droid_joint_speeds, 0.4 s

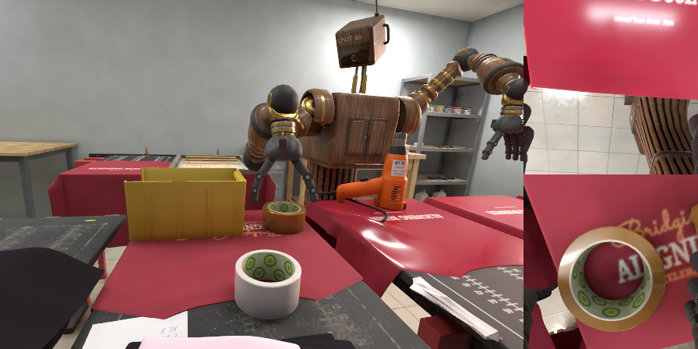R joints 33 48 95 -131 112 -71, 573 -508 78, 25 0 -97, -25 -97 -6, 126, tips 0 -72 146, 23 71 147, 0 71 147, -23 71 147. L joints -10 141 120 -47 57 -68, 436 370 171, 0 0 -100, 0 -100 0, 126, tips 0 76 145, 23 -74 147, 0 -74 147, -23 -74 147. Torso joints 688. Camera 1131 -702 247, -95 23 -20, 23 97 5

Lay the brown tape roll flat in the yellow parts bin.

[-0.12, -0.05, -0.04, -0.09, -0.15, -0.04, 0.06, 0.000, 0.006, 0.000, 0.000, -0.008, -0.002, 0.000, -0.008, -0.002, 0.000, -0.008, -0.002, 0.00, 0.00, 0.00, 0.00, 0.00, 0.00, 0.00, 0.000, 0.000, 0.000, 0.000, 0.000, 0.000, 0.000, 0.000, 0.000, 0.000, 0.000, 0.000, 0.000]
